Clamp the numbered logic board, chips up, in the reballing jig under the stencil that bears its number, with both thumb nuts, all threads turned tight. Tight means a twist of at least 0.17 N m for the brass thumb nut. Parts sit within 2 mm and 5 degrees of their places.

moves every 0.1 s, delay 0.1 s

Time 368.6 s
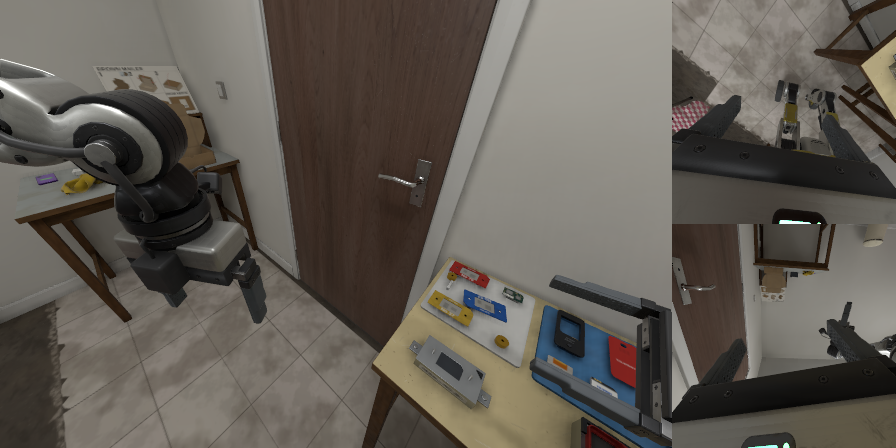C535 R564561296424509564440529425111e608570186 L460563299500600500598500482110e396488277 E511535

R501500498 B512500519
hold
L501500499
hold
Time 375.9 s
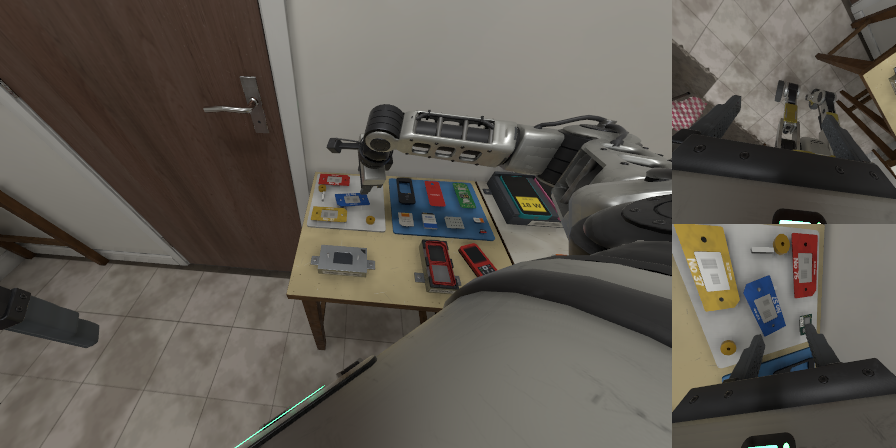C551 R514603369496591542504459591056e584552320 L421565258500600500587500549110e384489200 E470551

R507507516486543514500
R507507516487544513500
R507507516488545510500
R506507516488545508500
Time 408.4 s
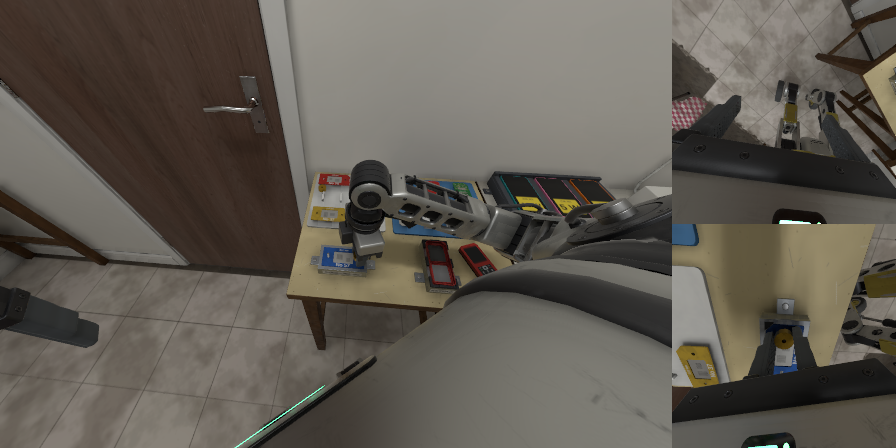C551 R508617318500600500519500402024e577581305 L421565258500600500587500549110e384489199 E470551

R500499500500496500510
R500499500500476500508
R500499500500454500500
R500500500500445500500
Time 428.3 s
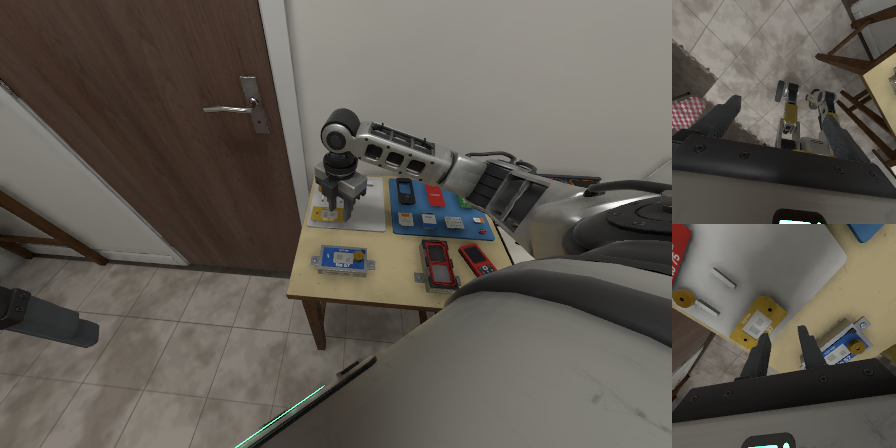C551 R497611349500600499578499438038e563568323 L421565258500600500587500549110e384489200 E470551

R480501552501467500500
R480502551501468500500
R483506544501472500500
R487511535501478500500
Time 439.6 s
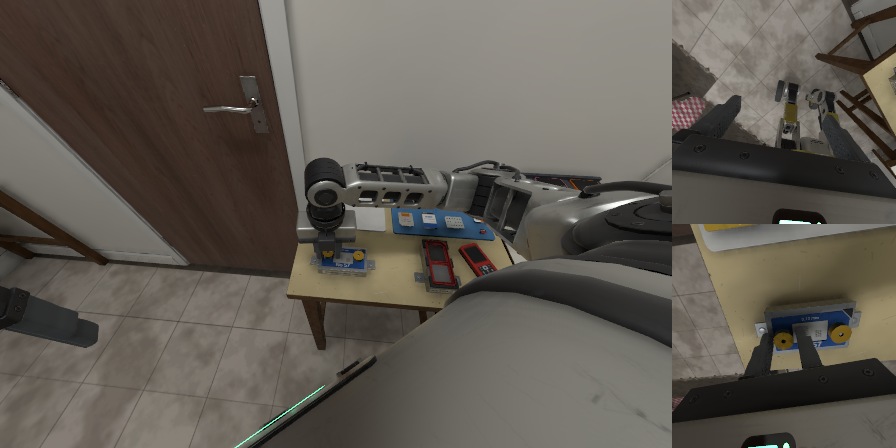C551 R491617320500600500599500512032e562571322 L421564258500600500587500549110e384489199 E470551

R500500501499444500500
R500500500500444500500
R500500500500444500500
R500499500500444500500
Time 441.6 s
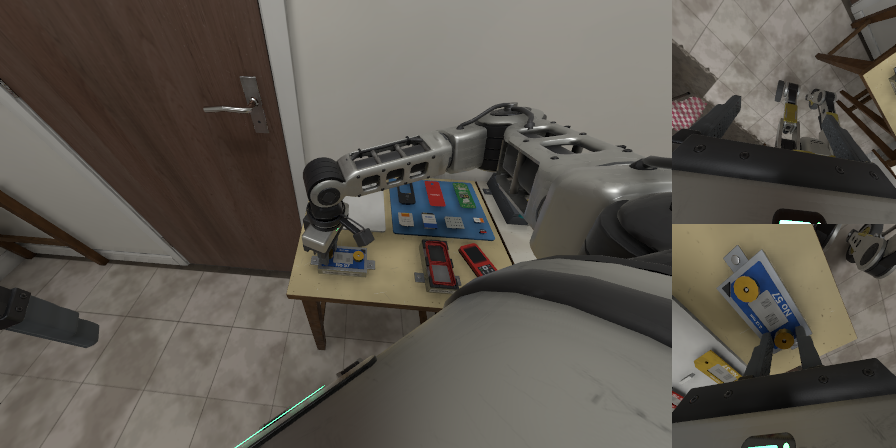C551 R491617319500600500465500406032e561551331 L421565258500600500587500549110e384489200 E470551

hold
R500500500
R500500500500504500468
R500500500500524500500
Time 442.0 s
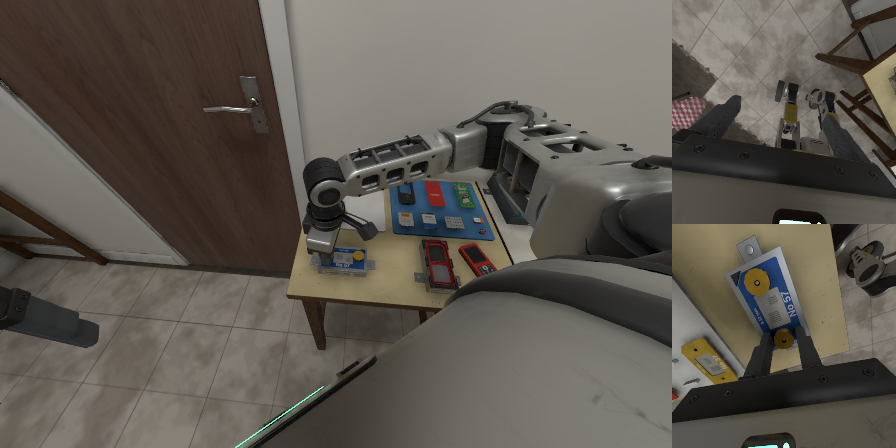C551 R491617320500600500474500403032e561551331 L421565258500600500587500549110e384489200 E470551

R500500500500546500500
R500500500500556500500
R500500500500558500500
R500500500500558500500e502506498
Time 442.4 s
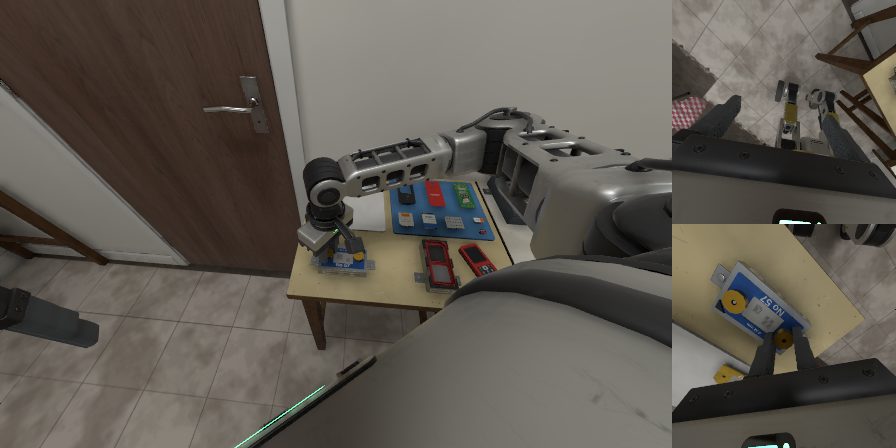C551 R491617319500600500426500433025e561553330 L421565258500600500587500549110e384489200 E470551

R500500500500557500500
R500500500500557500500
R500500500500558500500
R500500500500558500500
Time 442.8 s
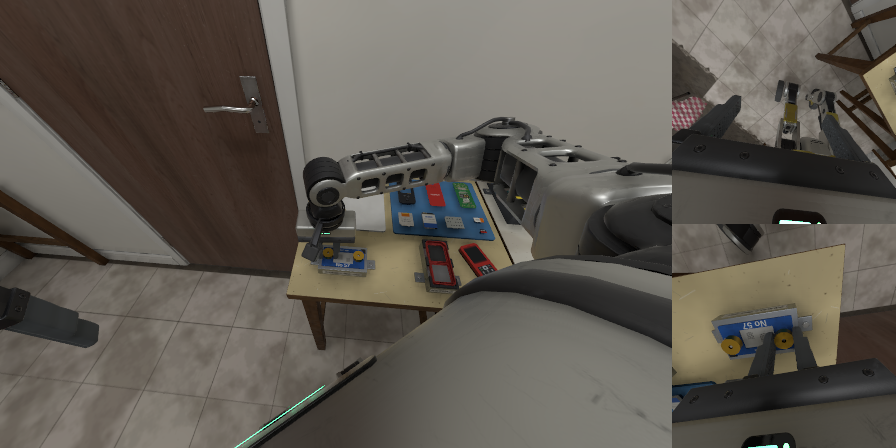C551 R491617319500600500401500514025e562556329 L421565258500600500587500549110e384489200 E470551

R500500500500557500500
R500500500500557500500e501505498
R500500500500558500500
R500500500500558500500
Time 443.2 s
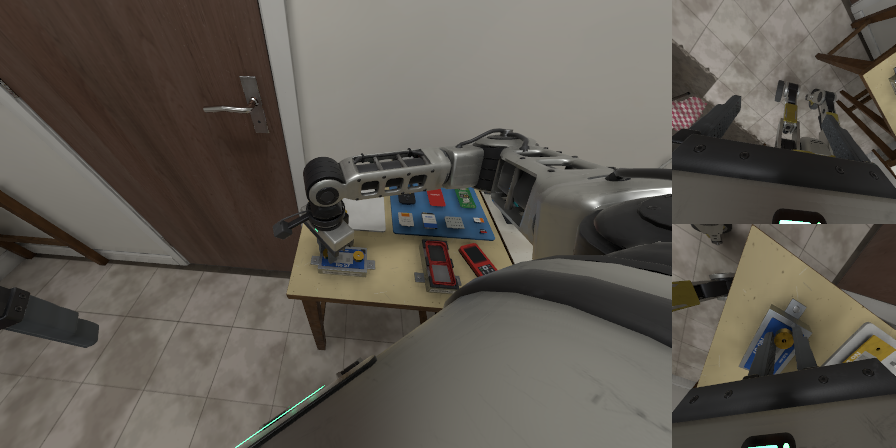C551 R491617319500600500448501585025e562560328 L421565258500600500587500549110e384489199 E470551

R500500500500557500500
R500500500500557500500
R500500500500558500500
R500500500500558500500
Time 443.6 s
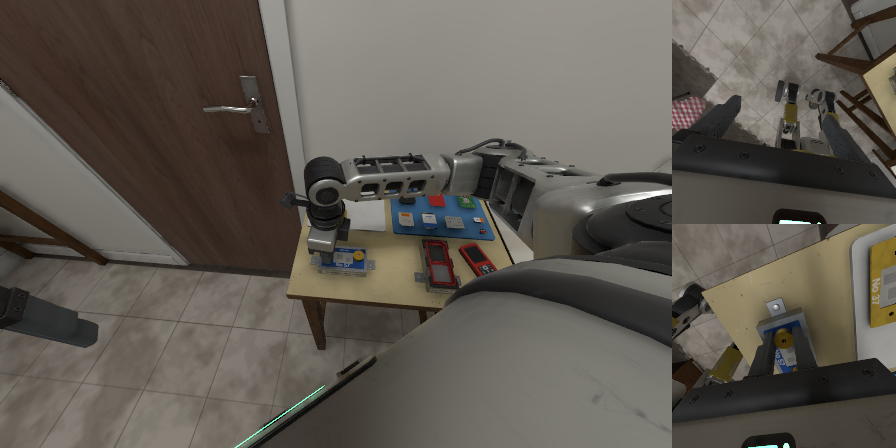C551 R491617319500600499532500595025e563564326 L421564258500600500587500549110e384489199 E470551

R500500500500557500500
R500500500500557500500
R500500500500558500500e499508495
R500500500500558500500
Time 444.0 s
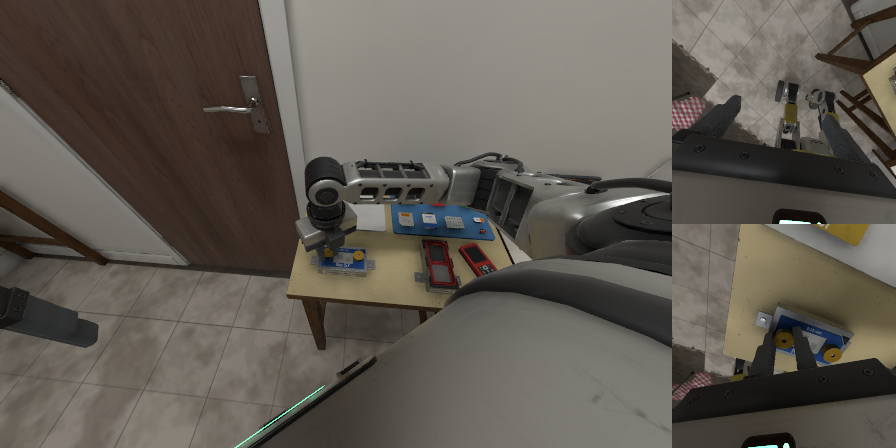C551 R491617320500600500593500536025e563569323 L421564258500600500587500549110e384489199 E470551

R500500500500557500500
R500500500500557500500
R500500500500558500500
R500499500500558500500
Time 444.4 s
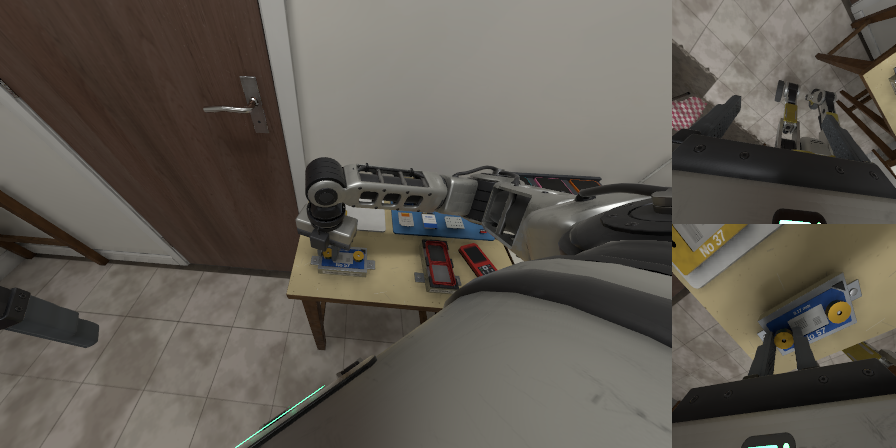C551 R491617320500600500588500452025e562574320 L421565258500600500587500549110e384489200 E470551

R500499500500553500500e497510493
R500499500500533500500
hold
R500499500500502500500
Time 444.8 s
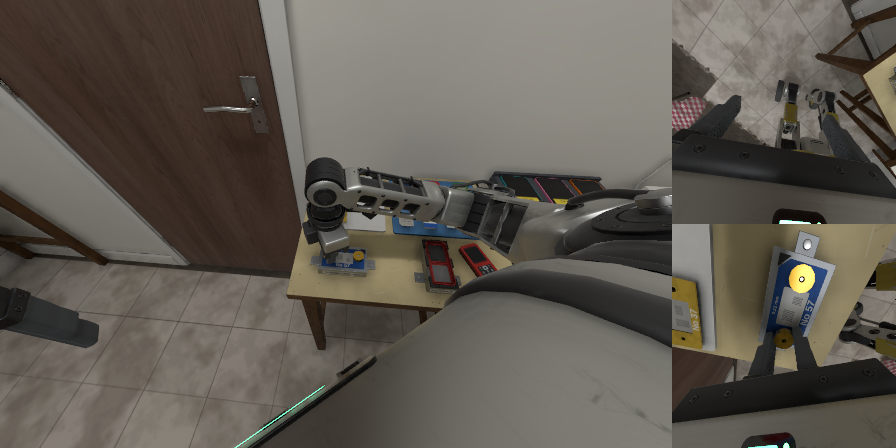C551 R491617319500600500534500406025e561578317 L421565258500600500587500549110e384489199 E470551

hold
hold
hold
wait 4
R500498500500475500510
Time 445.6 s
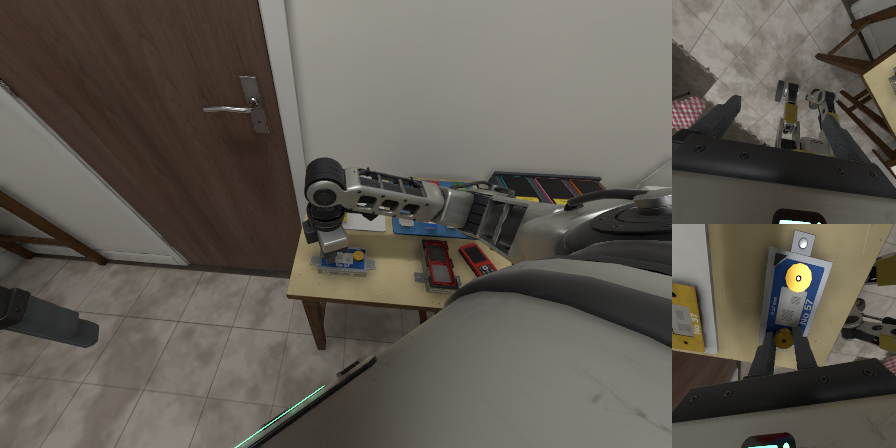C551 R491617320500600500532500405025e561579317 L421565258500600500587500549110e384489199 E470551

R500498500500451500508
R500499500500443500500
R500501500500443500500
R500500500500443500500
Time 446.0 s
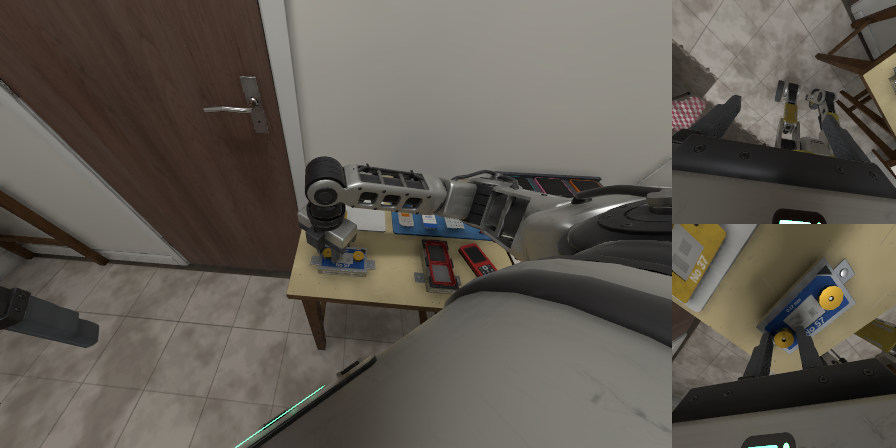C551 R491617320500600500585500448033e562575320 L421565258500600500587500549110e384489200 E470551

R500500500500443499500
R500500500500443500500e501485509
R500500500499443500500
R500500500500443500500
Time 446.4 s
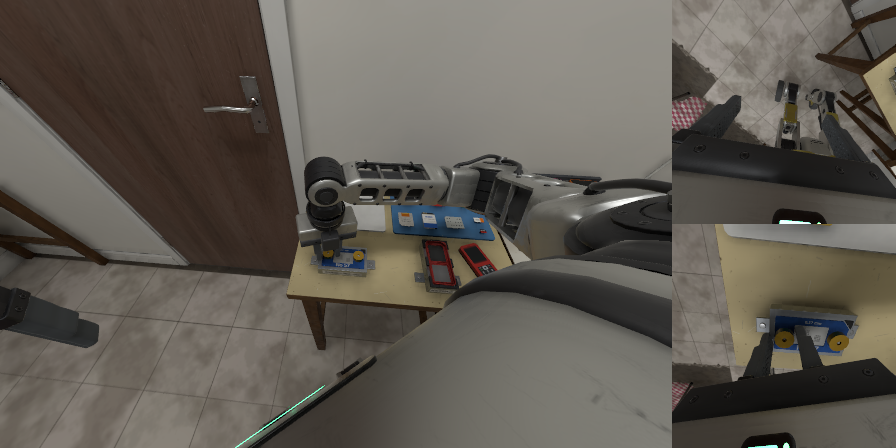C551 R491617320500600500595500531033e562569323 L421565258500600500587500549110e384489200 E470551

R500500500500442500500
R500500500500442500500
R500500500500443500500
R500500500500443500500
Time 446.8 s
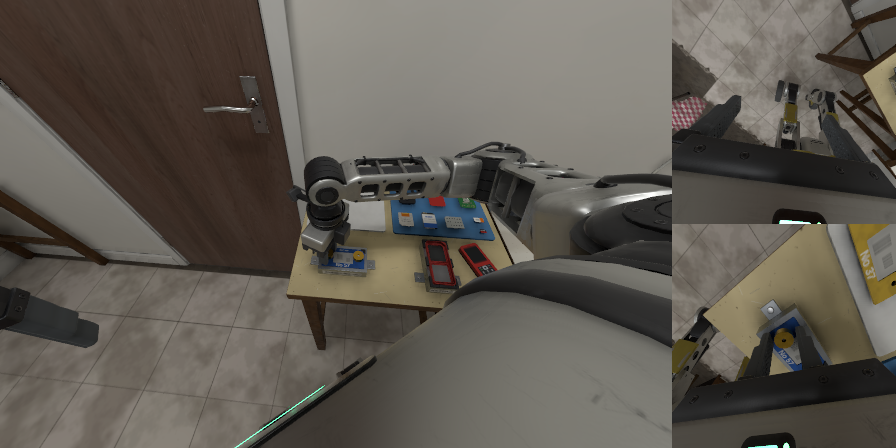C551 R491617320500600500537500593033e563565326 L421565258500600500587500549110e384489200 E470551

R500500500500443500500
R500500500500443500500
R500500500500443500500e499488505
R500499501500443500500
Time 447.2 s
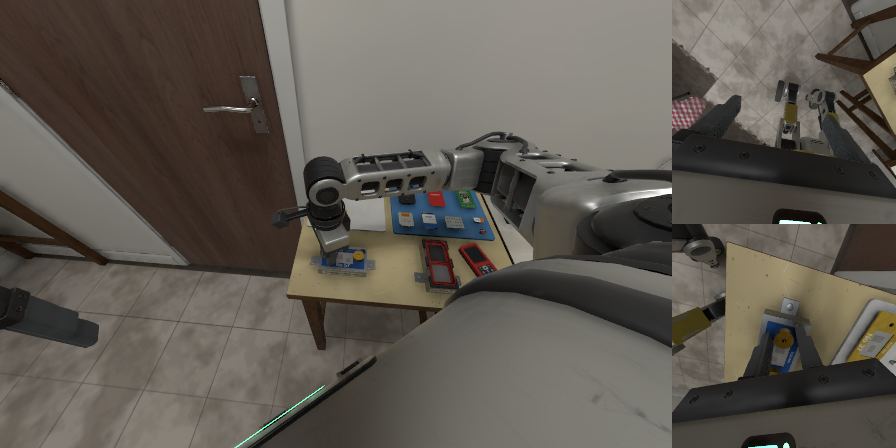C551 R491617319500600500453500588033e562561327 L421565258500600500587500549110e384489200 E470551

R500500501500442500500
R500500500500442500500
R500500499500443500500
R500500500500443500500
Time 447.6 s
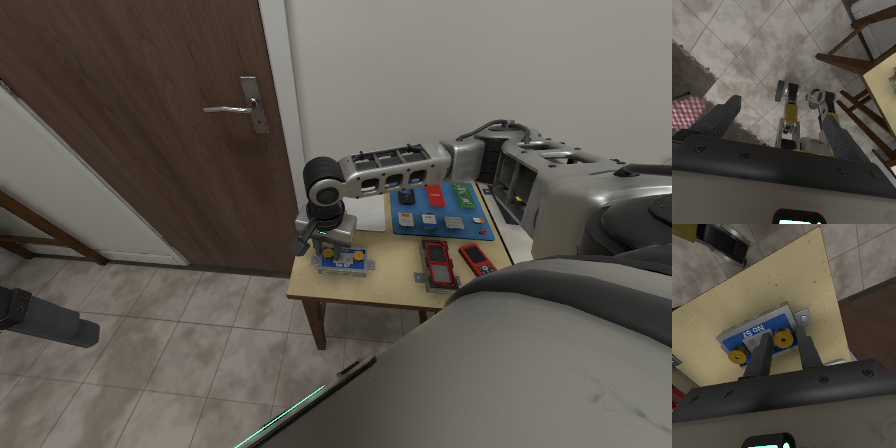C551 R491617320500600500402500520033e562557329 L421565258500600500587500549110e384489200 E470551

R500500500500443501500
R500500500500443501500
R500500500500442500500
R500499500500442500500
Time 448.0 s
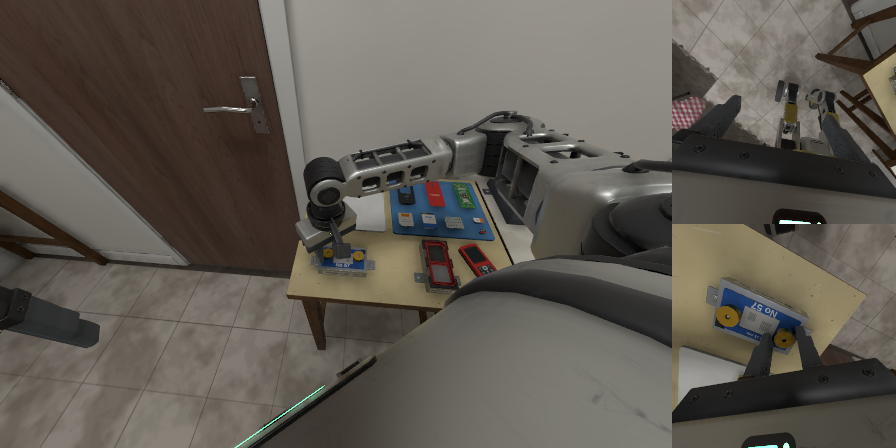C551 R491617320500600500422500438033e562554330 L421565258500600500587500549110e384489200 E470551

R500500500500447500500e498489504
R500500500500467500500
hold
R500500500500498500500
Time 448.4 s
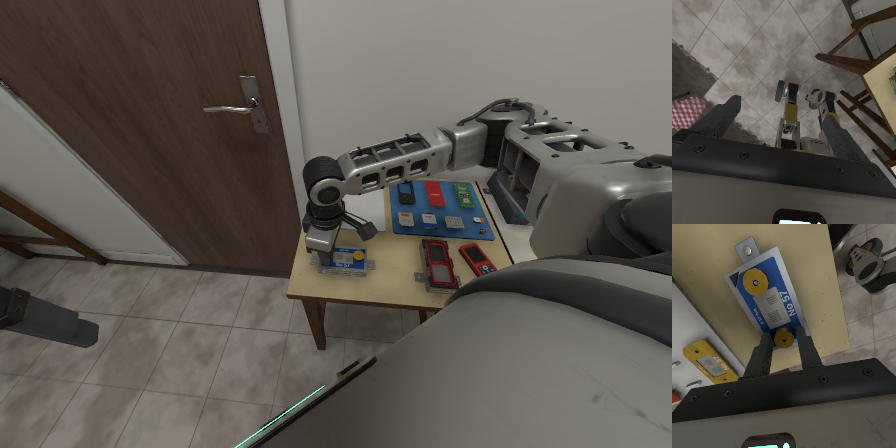C551 R491617320500600500473500404033e561550332 L421565258500600500587500549110e384489200 E470551

hold
hold
hold
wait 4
R500501500500525500468
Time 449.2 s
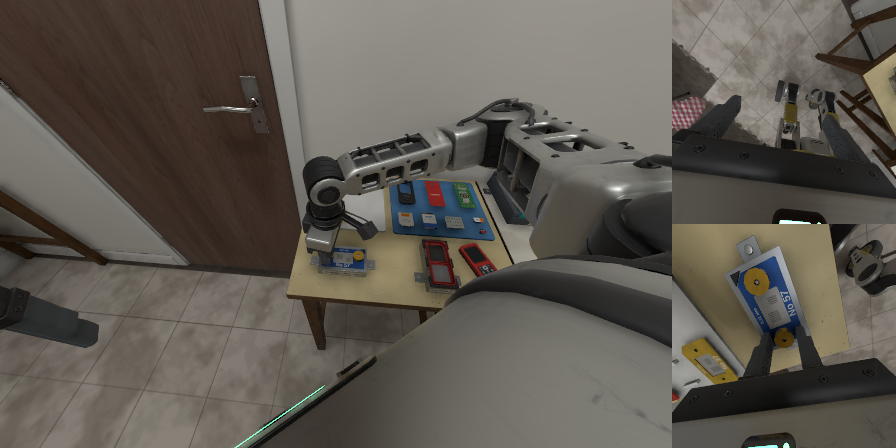C551 R491617320500600500473500404033e561550332 L421565258500600500587500549110e384489199 E470551

R500501500500549500500
R501500500500557500500
R500500500500557500500
R500500500500557500500
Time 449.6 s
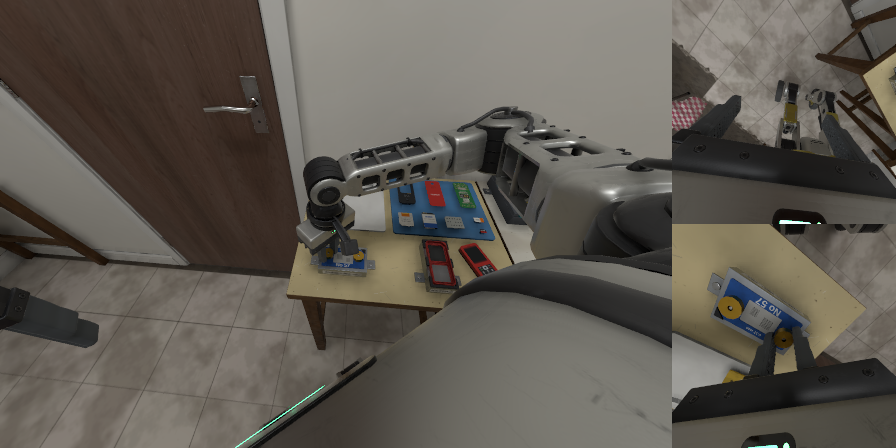C551 R491617320500600500418500443024e561552331 L421565258500600500587500549110e384489199 E470551

R500500500500558500500
R500500500500558500500
R500500500500557500500
R500500500500557500500
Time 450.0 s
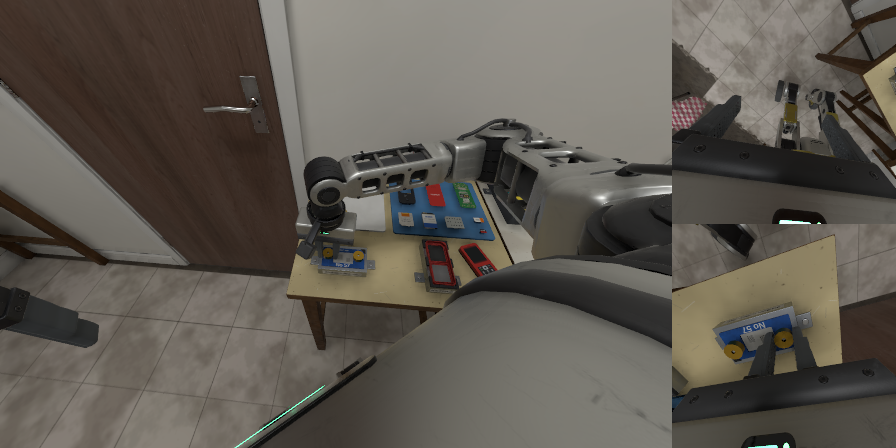C551 R491617320500600500404500526024e562556329 L421565258500600500587500549110e384489199 E470551

R500500500500558500500e500507497
R500500500500558500500
R500500500500557500500
R500500500500557500500
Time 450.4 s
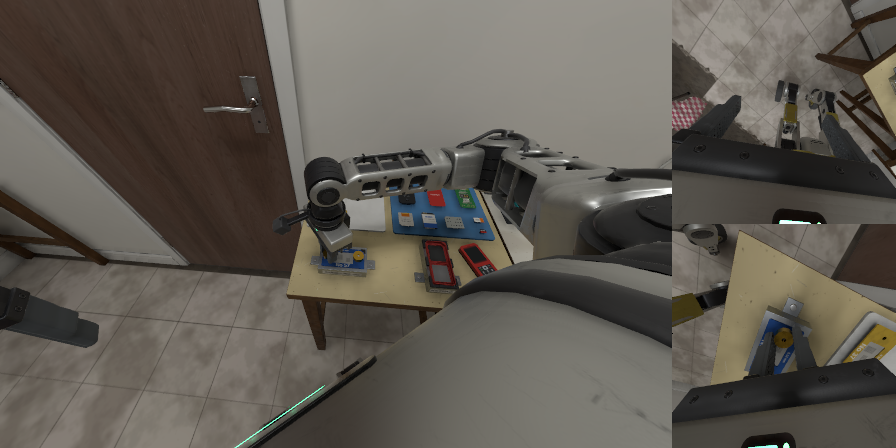C551 R491617320500600500458500591024e563560328 L421565258500600500587500549110e384489199 E470551

R499500500500558500500
R499500500500558500500e500507497
R499500500500557500500
R499500500500557500500
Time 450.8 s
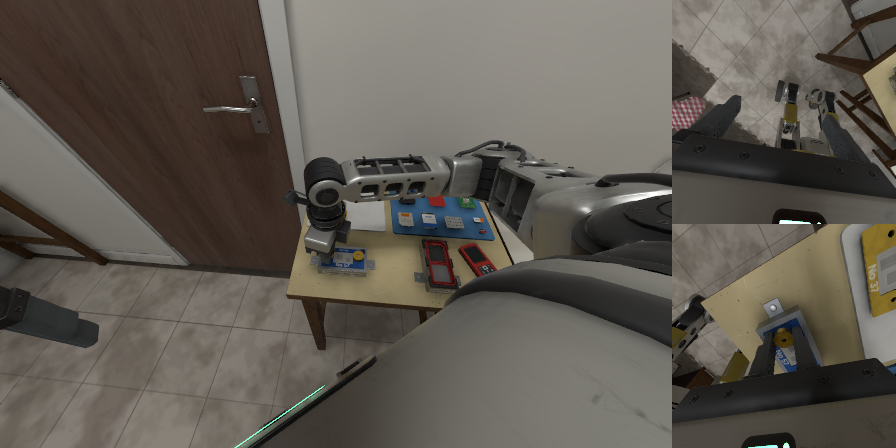C551 R491617319500600500543500590024e562564326 L421565258500600500587500549110e384489199 E470551

R500500501500558500500
R500500501500558500500
R500500501500558500500
R500500501500557500500e499509494
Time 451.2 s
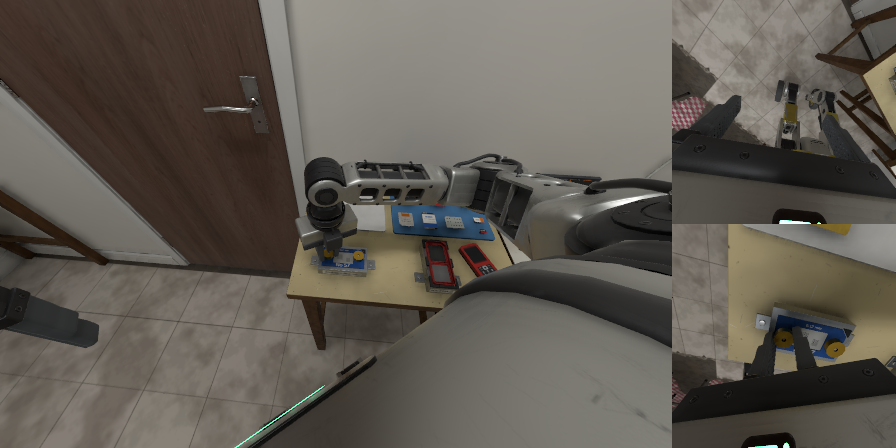C551 R491617319500600500597500525024e562569323 L421565258500600500587500549110e384489200 E470551

R500500501500557500500
R500500501500558500500
R500500501500558500500
R500500501500557500500
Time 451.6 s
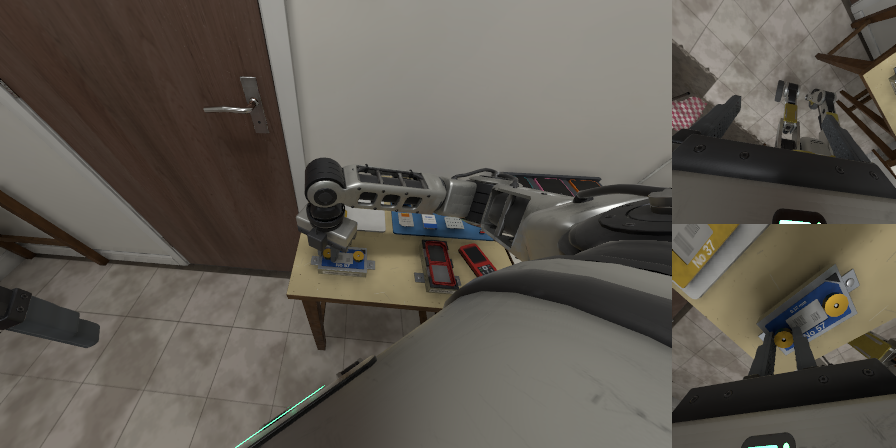C551 R491617319500600500581500441024e562574320 L421565258500600500587500549110e384489200 E470551

R500500501500553500500e498511493
R500500501500534500500
hold
hold
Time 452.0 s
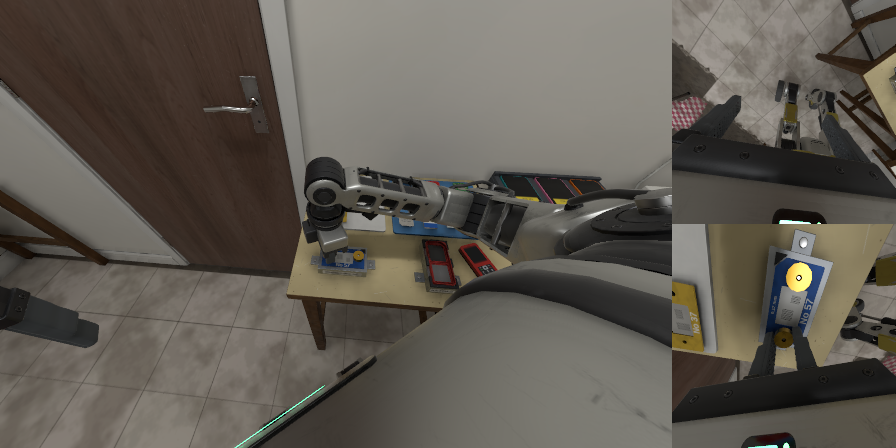C551 R491617320500600500531500405024e561579317 L421565258500600500587500549110e384489200 E470551

hold
R500500500500475500510
R500500500500451500509
R500500500500443500500
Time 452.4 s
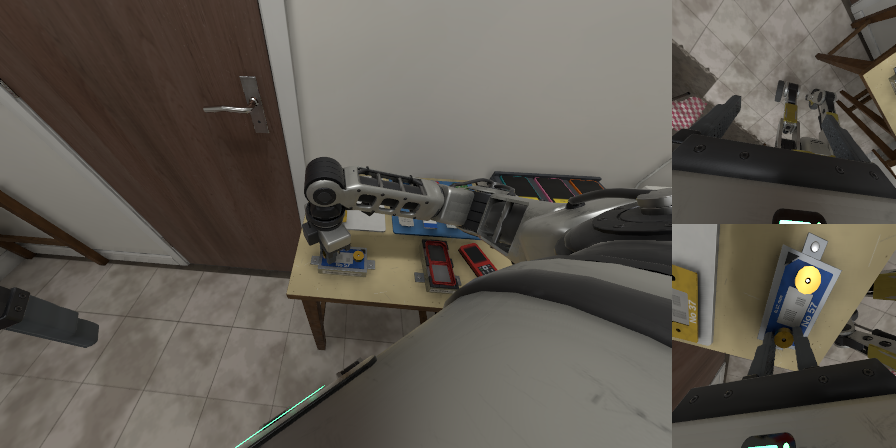C551 R491617320500600500554500416034e561578318 L421565258500600500587500549110e384489200 E470551

R501500500500443500500
R500500500500442500500
R500500500500442500500e502485509
R500500500500443500500
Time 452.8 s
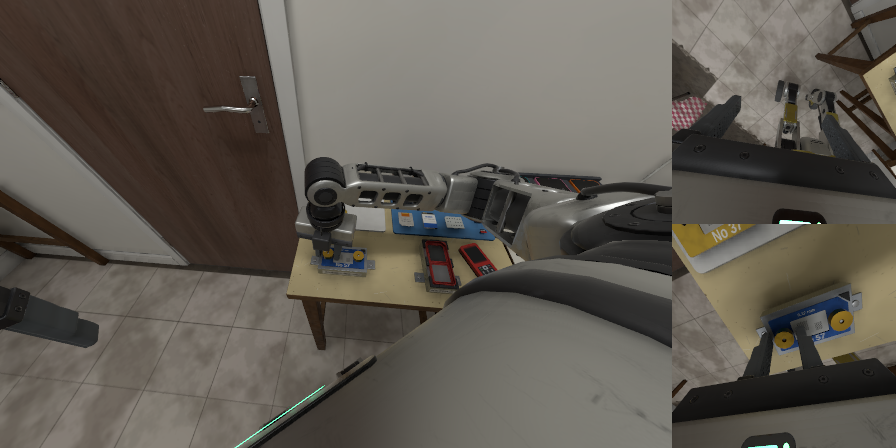C551 R491617320500600500599500488033e562572321 L421565258500600500587500549110e384489200 E470551

R500500500500443500500
R500500500500443500500
R500500500500443500500
R500500500500442500500
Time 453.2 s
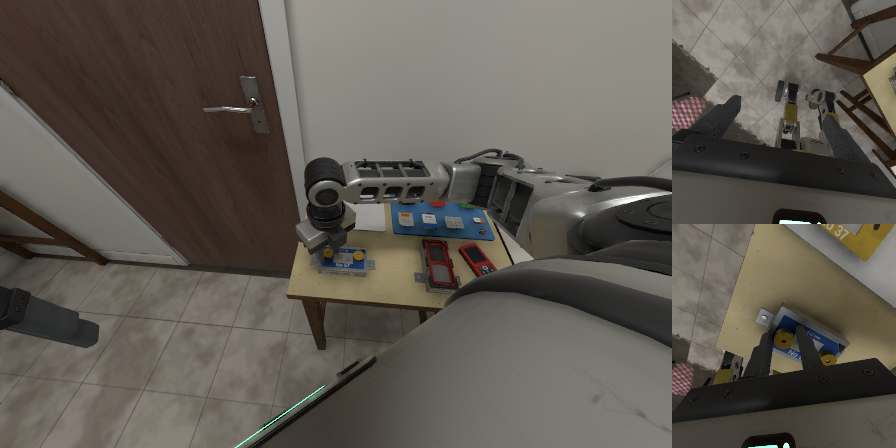C551 R491617320500600500574500568033e563567324 L421565258500600500587500549110e384489200 E470551

R500500500500442500500
R500500500500443500500
R500500500500443500500e499488506
R500500500500443500500
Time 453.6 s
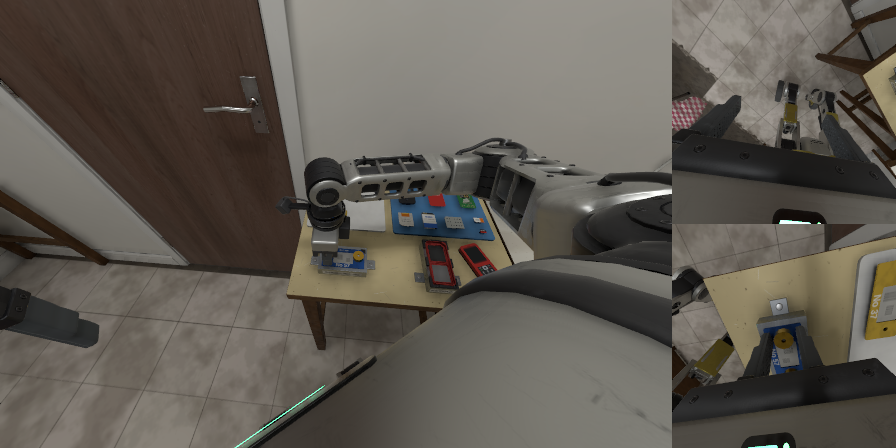C551 R491617320500600500495500600033e563563326 L421565258500600500587500549110e384489200 E470551

R501500500500443500500
R500500500500442500500
R500500500500442500500
R500500500500443500500
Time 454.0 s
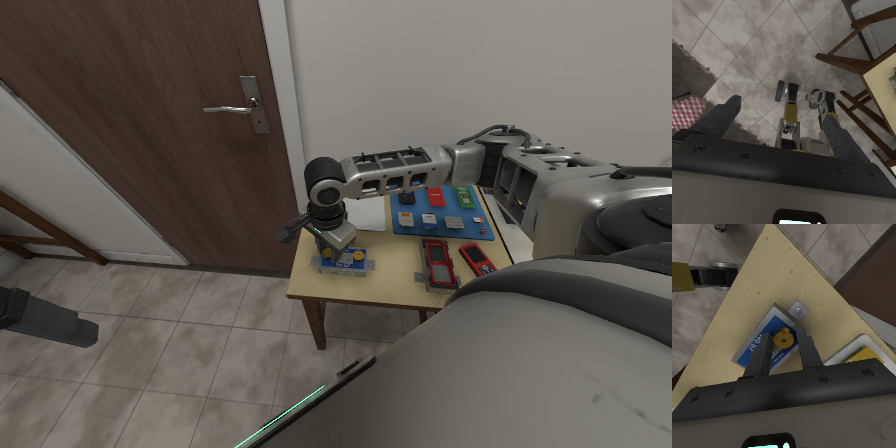C551 R491617320500600500420500560033e562558328 L421564258500600500587500549110e384489199 E470551

R500500500501443500500
R500499500501443500500
R500500500500442500500e498489504
R500500500500442500500
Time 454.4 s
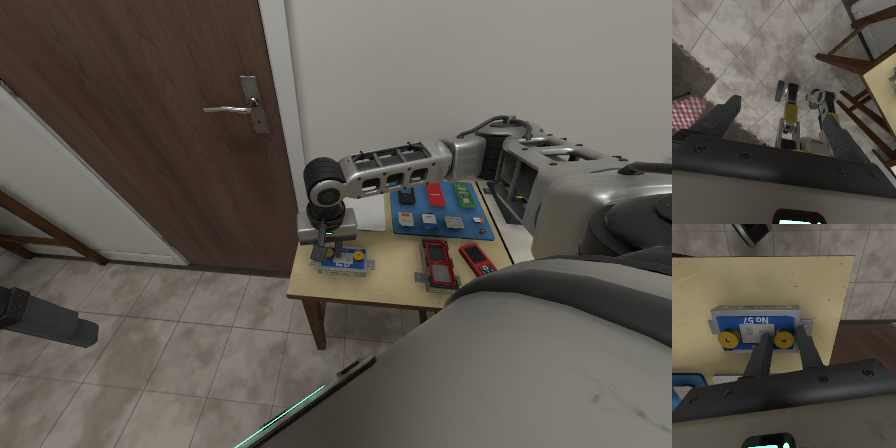C551 R491617320500600500403500477033e562555330 L421564258500600500587500549110e384489199 E470551

R500500500500443500500
R500500500500443500500
R500500500500447500500
R500500500500467500500
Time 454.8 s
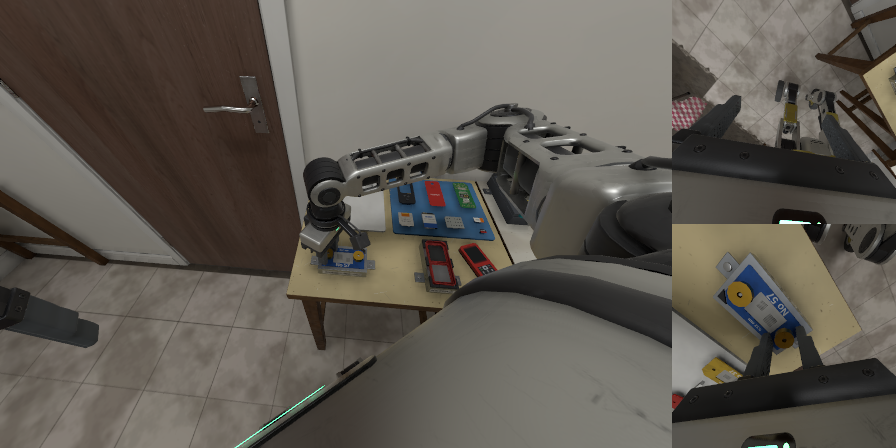C551 R491617320500600500454500411033e561552331 L421565258500600500587500549110e384489200 E470551

R500500500500488500500
hold
hold
R500500500500525500467
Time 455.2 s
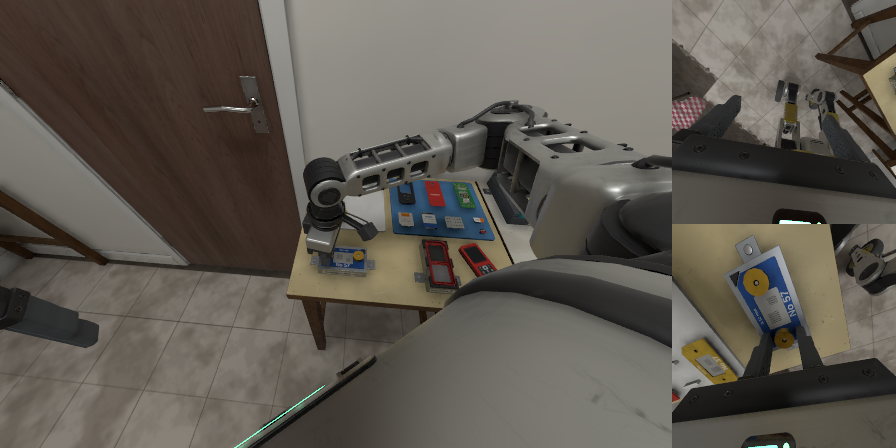C551 R491617320500600500473500404033e561551331 L421565258500600500587500549110e384489200 E470551

R500500500500549500500
R500500500500557500500
R500500500500557500500e501505498
R500500500500558500500
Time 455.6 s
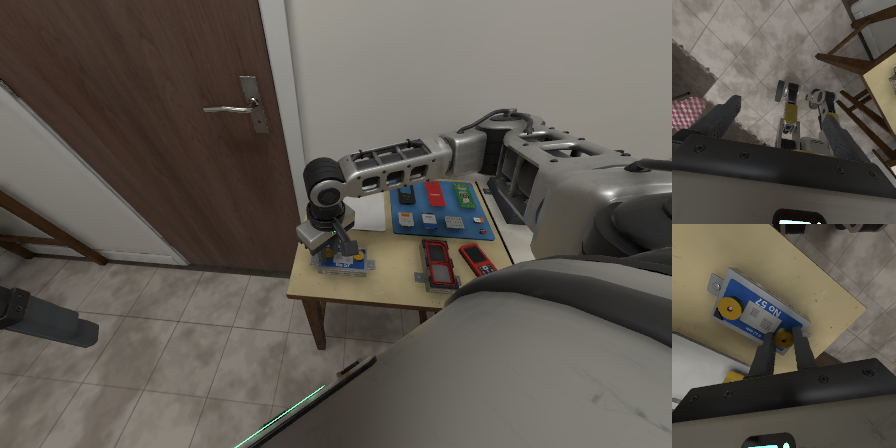C551 R491617320500600500418500443024e562553330 L421565258500600500587500549110e384489200 E470551

R500500500500558500500
R500500500500557500500
R500500500500557500500
R500500500500558500500
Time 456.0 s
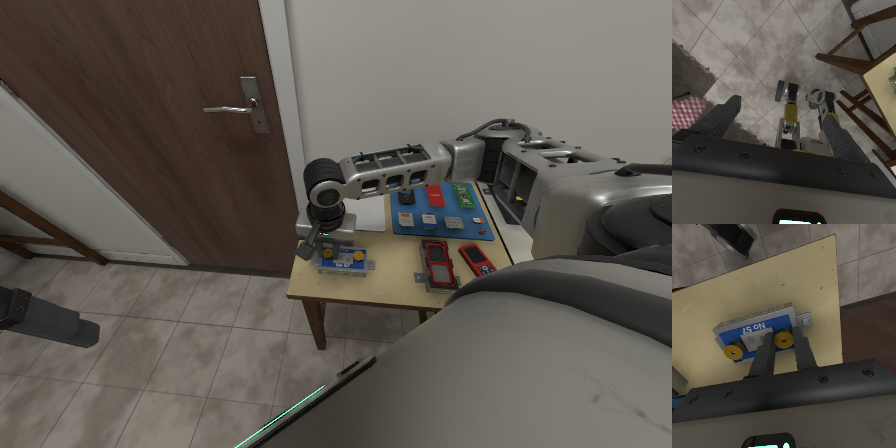C551 R491618320500600500404500526024e562556329 L421565258500600500587500549110e384489200 E470551

R500500500500558500500
R500500500500557500500e501506498
R500500500500557500500
R500500500500558500500
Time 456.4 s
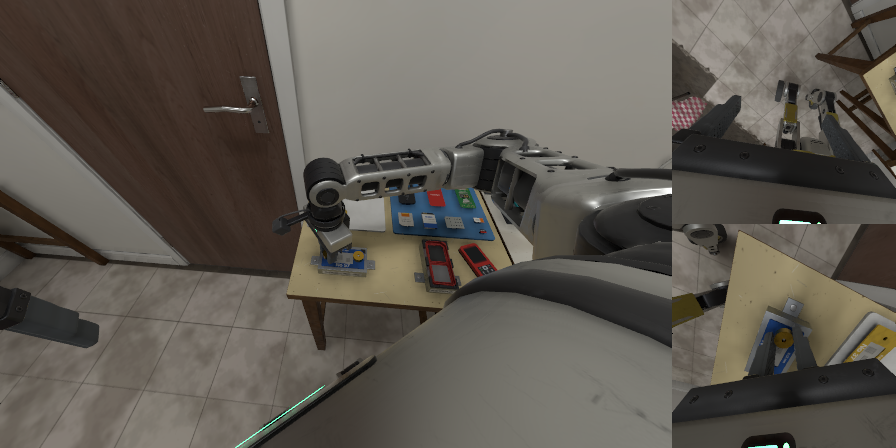C551 R491617320500600500459500591024e562560328 L421565258500600500587500549110e384489200 E470551

R500500500500558500500
R500500500500557500500
R500500500500557500500
R500500500500558500500e500508496
